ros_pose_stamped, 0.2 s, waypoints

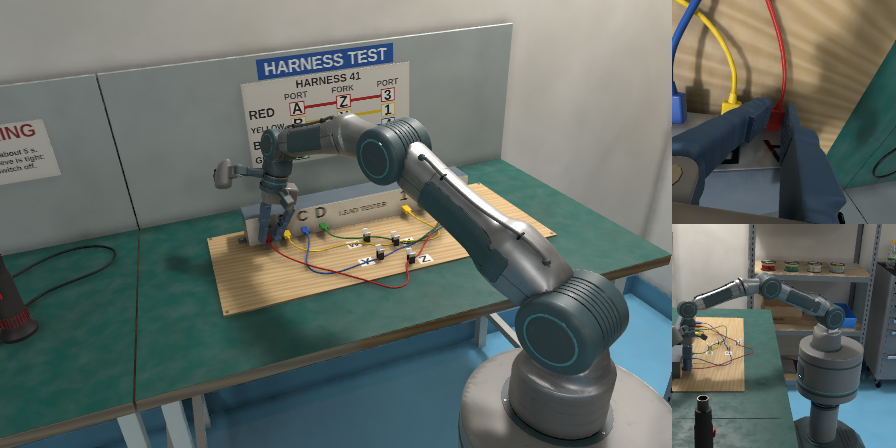R 721 327 36, 1 28 -96, 4 96 28, 16. Base. Camera -435 517 679, 84 -28 -47, -35 -94 -7
pose: {position: {x: 0.7209, y: 0.3272, z: 0.0363}, orientation: {x: 0.021, y: 0.990, z: 0.141, w: 0.000}}
gripper: {position: 0.0165}
base: {forward: 0.0000, left: 0.0000, turn_left: 0.000}

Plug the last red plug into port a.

pose: {position: {x: 0.7211, y: 0.3276, z: 0.0364}, orientation: {x: 0.020, y: 0.990, z: 0.141, w: 0.002}}
gripper: {position: 0.0124}
base: {forward: -0.0001, left: 0.0000, turn_left: 0.000}
